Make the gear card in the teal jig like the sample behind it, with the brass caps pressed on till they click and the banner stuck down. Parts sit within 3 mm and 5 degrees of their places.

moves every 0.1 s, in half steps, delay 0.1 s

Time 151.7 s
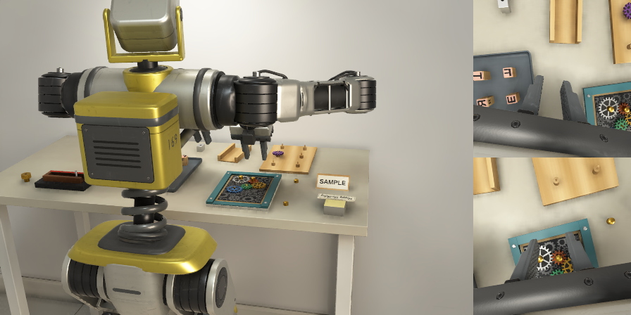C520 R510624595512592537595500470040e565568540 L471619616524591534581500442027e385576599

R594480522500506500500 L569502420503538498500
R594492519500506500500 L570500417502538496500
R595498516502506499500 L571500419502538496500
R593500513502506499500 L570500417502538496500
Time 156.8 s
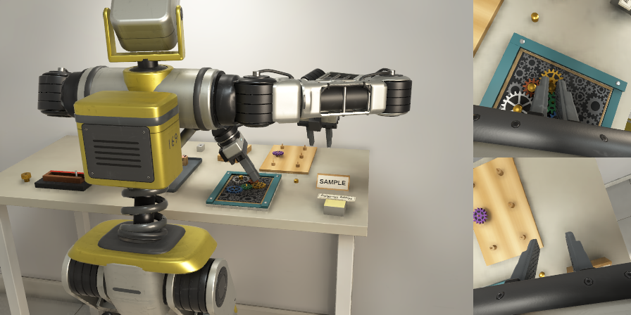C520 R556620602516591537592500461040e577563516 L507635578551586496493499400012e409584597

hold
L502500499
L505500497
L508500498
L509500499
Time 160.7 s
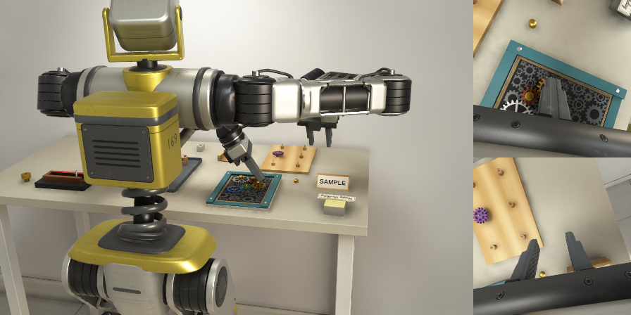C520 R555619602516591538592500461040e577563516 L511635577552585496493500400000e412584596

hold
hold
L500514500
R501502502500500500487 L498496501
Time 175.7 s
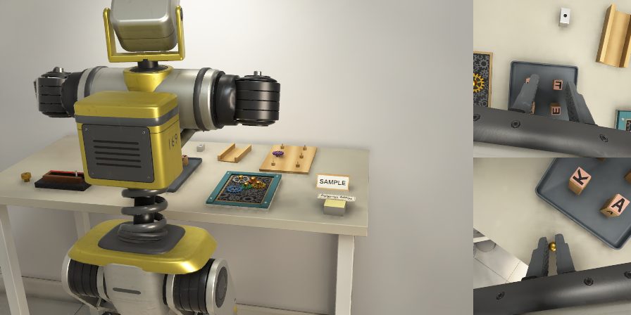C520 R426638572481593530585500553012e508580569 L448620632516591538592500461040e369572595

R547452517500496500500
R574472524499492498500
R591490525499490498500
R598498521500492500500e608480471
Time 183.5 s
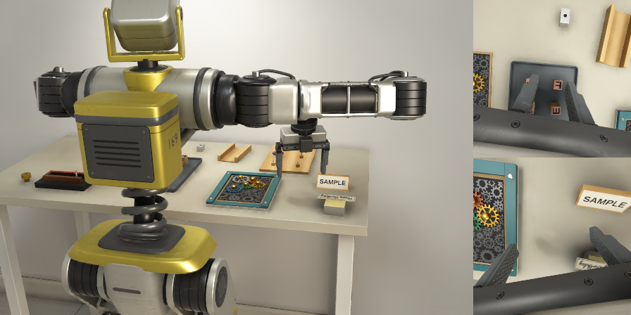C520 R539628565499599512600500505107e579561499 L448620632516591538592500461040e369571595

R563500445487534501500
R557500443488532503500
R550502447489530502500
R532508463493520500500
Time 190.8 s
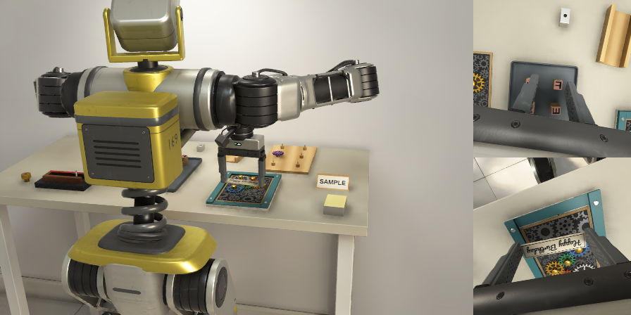C520 R497630558500600500405500532093e566561541 L448620632516591538592500461040e369572595

R492538498
R498524501500496500500
R501510502
hold
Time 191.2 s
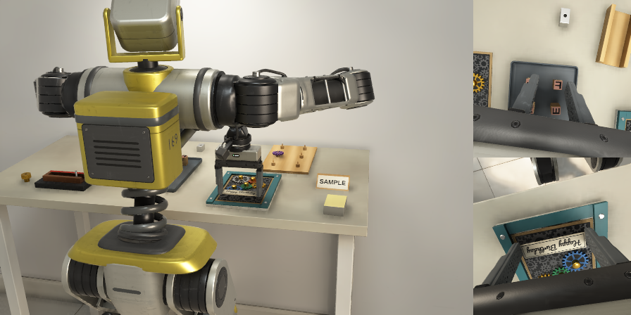C520 R495637557500600500403500525093e564566543 L448620632516591538592500461040e369572595

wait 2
R498502501500502500500
R497504502500504500500
R498506501
R500506500
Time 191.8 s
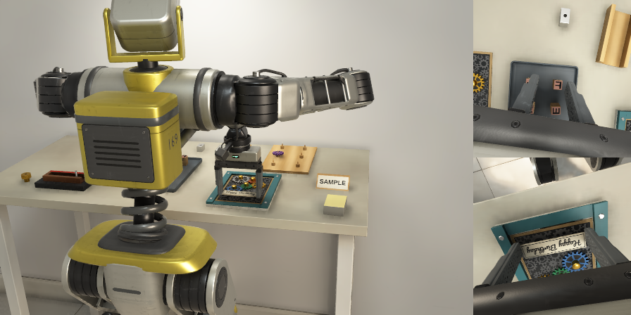C520 R495638558500600500403500526093e563566543 L448620632516591538592500461040e369572595

R500508500
R501508502
R501508502
R500506500
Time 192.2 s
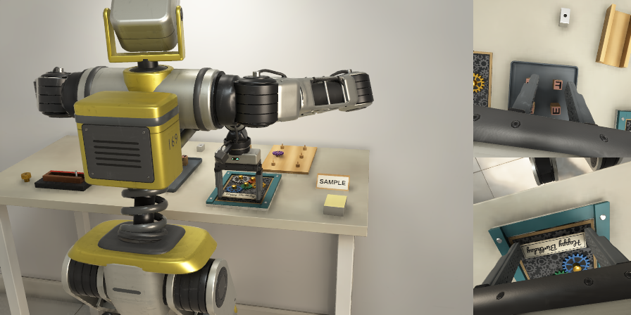C520 R495639558500600500404500526093e563567543 L448620632516591538592500461040e369572595

hold
R500502500
hold
hold
R500500500500500500510
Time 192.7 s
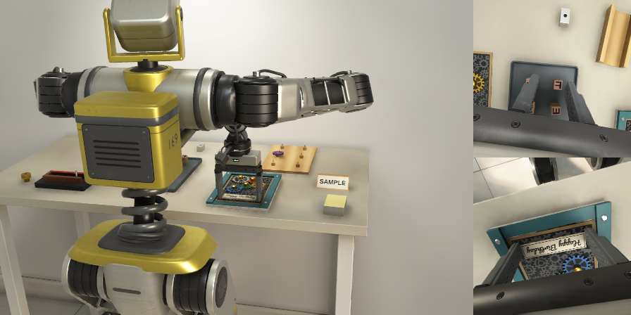C520 R495640558500600500404500526093e563568543 L448620632516591538592500461040e369572595

R500500500500500500506
hold
hold
hold
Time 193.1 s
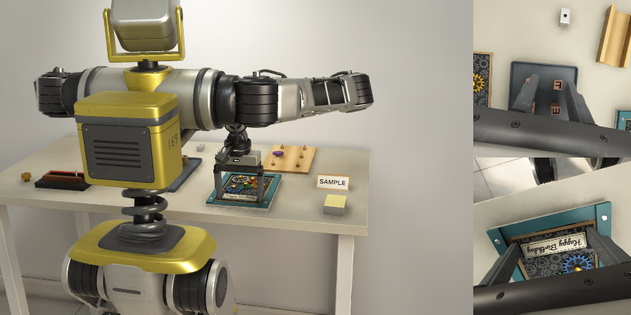C520 R495640558500600500404500526099e563568543 L448620632516591538592500461040e369572595

R500496500
R500492500
R499494498
R500496496
hold
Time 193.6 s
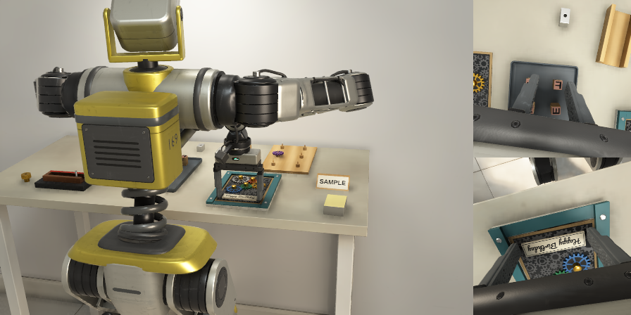C520 R495639557500600500404500526099e563567543 L448620632516591538592500461040e369572595

hold
R500500500500500500460
R500500500500500500460
R500500500500500500460
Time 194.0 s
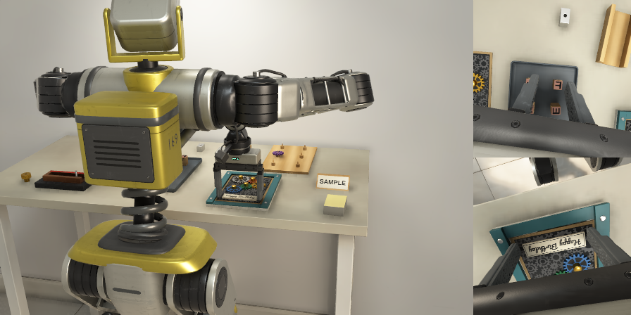C520 R495639557500600500404500526088e563567543 L448620632516591538592500461040e369572595

R500500500500500500480
hold
hold
hold
R499504498
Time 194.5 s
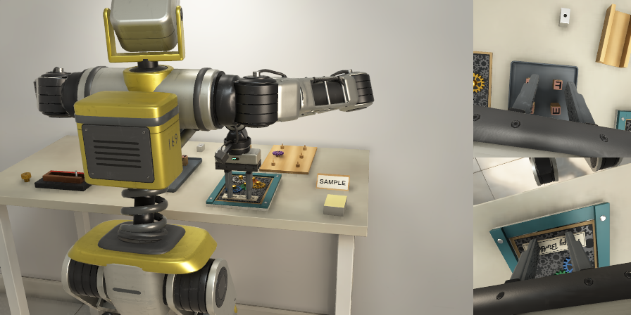C520 R495639557500600500404500526040e563567543 L448620632516591538592500461040e369572595

R499508498
R500512500
R500516500
R500520500
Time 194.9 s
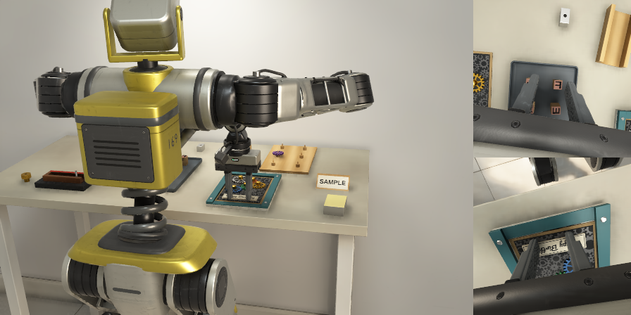C520 R495640557500600500404500526039e563567543 L448620632516591538592500461040e369571595

R500524500
hold
R500526500
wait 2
R500510500
R500498500
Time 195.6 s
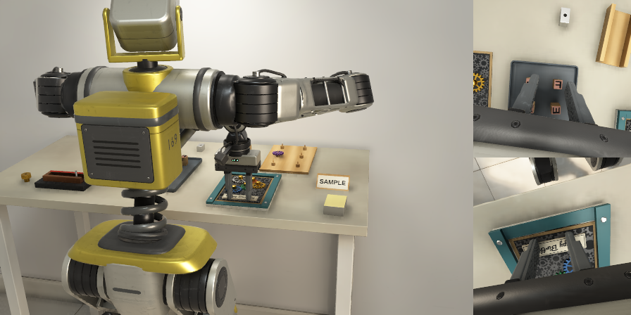C520 R495640557500600501404500526039e563568543 L448620632516591538592500461040e369572595

R500492500
R501486502
R506472503
R516458507e511468487
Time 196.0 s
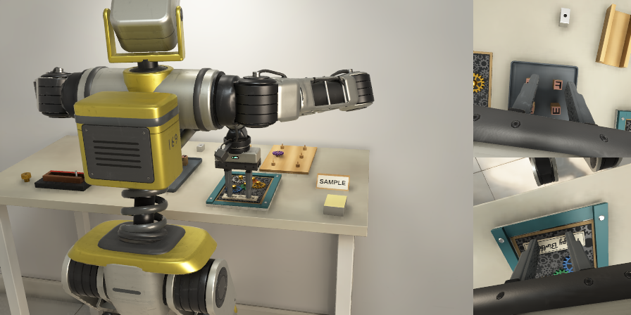C520 R495637557500600500404500526040e564567543 L448620632516591538592500461040e369572595

R536448514e523460468
R556446520500500500520e537460448
R570446521e540464430 Le500504500
R579446521
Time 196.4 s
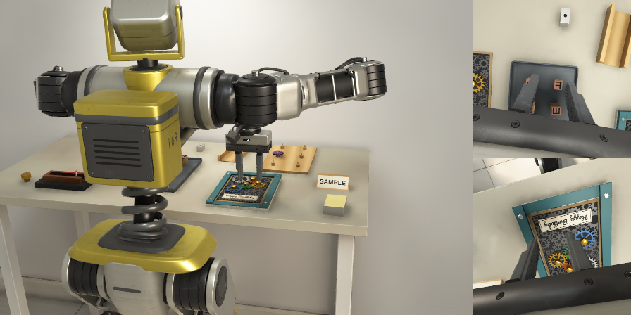C520 R504626560500600500404500526054e569559536 L448620632516591537592500461040e369571595

R585454515
R584466509
R576482504
R563494500
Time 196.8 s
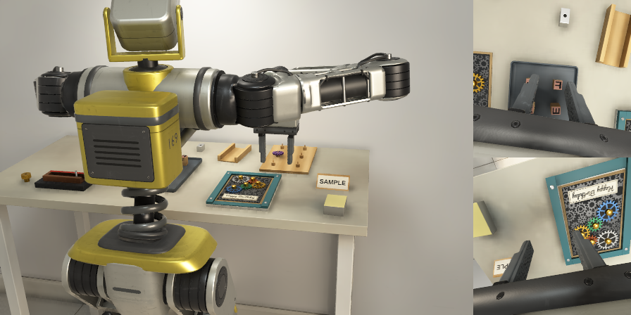C520 R522617564500600500404500526060e576555519 L448620632516591538592500461040e369571595

R543500498
R522500499
hold
hold
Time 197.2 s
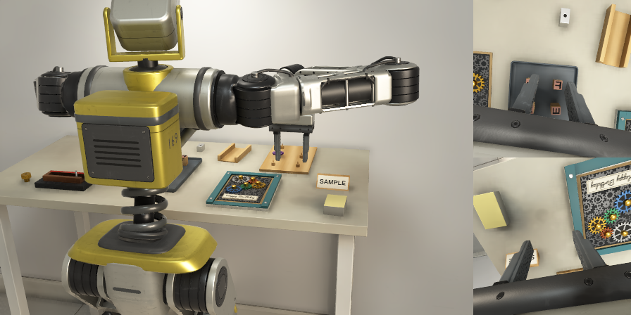C520 R530616563500600500404500526060e578555510 L448620632516591538592500461040e369571595

hold
R498500501498504501487
R498500504498508501500
R494500506497518502500
R492502510492528502500
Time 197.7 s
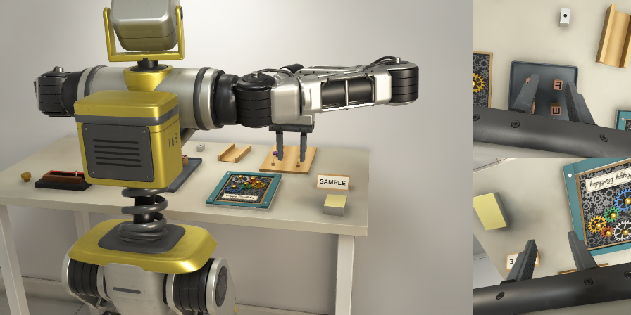C520 R530616564500600499404500529047e578555511 L448620632516591538592500461040e369571595

R488502512492534502500
R486500513493538504500
R486498513493538504500
R486500513492536507500e496492516
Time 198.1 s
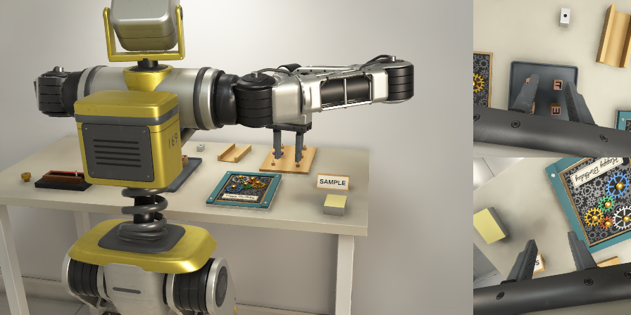C520 R527617566497600494414500552047e577555516 L448620632516591538592500461040e369571595

R486500513492536507500
R485498514494538506500
R484500512494536506500
R484500512495536507500
